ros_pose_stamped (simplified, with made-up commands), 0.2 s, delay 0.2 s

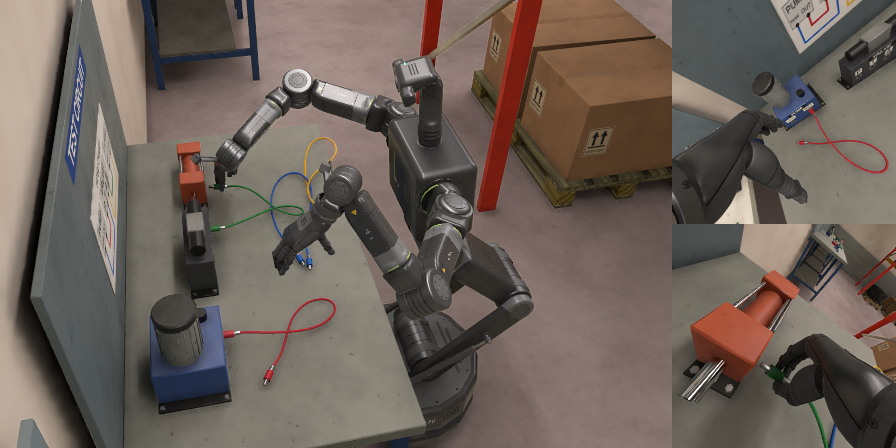R 587 -312 901, 11 0 -99, 2 -100 0, 11, tips 15 33 124, 23 61 125, 7 57 125, -10 42 56, -22 42 51. L 434 352 1192, -12 0 -99, -99 0 12, 96, tips 15 12 123, 21 -106 124, 4 -106 125, -13 -107 122, -28 -104 102. Base. Camera 619 1408 2264, -17 -72 -67, -97 22 1
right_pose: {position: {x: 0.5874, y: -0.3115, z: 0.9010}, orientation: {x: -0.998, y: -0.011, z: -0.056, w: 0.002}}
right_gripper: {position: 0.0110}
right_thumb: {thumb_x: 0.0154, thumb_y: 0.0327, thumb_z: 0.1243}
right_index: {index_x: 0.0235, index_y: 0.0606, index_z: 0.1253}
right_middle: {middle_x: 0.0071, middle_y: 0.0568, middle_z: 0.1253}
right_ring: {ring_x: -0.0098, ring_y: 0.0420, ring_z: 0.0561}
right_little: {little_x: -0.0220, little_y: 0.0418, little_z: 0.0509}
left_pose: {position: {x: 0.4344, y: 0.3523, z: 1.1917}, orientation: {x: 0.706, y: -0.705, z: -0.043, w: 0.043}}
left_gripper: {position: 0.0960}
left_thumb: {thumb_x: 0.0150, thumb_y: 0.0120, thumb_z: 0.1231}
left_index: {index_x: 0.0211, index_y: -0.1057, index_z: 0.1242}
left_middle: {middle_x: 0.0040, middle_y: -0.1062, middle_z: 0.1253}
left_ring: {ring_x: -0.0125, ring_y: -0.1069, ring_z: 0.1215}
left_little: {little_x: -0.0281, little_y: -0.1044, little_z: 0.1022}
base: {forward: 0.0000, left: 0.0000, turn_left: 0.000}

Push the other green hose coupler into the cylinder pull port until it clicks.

right_pose: {position: {x: 0.5953, y: -0.3125, z: 0.9001}, orientation: {x: -0.998, y: -0.011, z: -0.056, w: 0.001}}
right_gripper: {position: 0.0002}
right_thumb: {thumb_x: 0.0175, thumb_y: 0.0555, thumb_z: 0.1159}
right_index: {index_x: 0.0217, index_y: 0.0497, index_z: 0.1214}
right_middle: {middle_x: 0.0059, middle_y: 0.0465, middle_z: 0.1204}
right_ring: {ring_x: -0.0099, ring_y: 0.0422, ring_z: 0.0560}
right_little: {little_x: -0.0216, little_y: 0.0418, little_z: 0.0508}
left_pose: {position: {x: 0.4345, y: 0.3522, z: 1.1916}, orientation: {x: 0.706, y: -0.705, z: -0.044, w: 0.043}}
base: {forward: -0.0001, left: 0.0001, turn_left: 0.000}
